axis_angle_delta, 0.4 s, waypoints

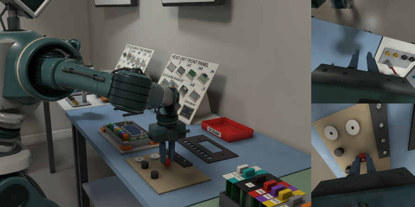R 345 -380 36, 0 0 -100, 96 -26 0, 17. L 401 353 130, -1 0 -100, 19 98 0, 23. Base. Camera -311 -1129 507, 61 75 -27, 78 -63 0

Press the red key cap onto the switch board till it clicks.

right position: 0.0 2.1 5.6; rotation: -0.24 -0.20 0.95 0.4; gripper: 0.0
left position: 0.0 0.0 0.0; rotation: 0.16 -0.76 -0.63 0.5
base: 0.0 0.0 0.0
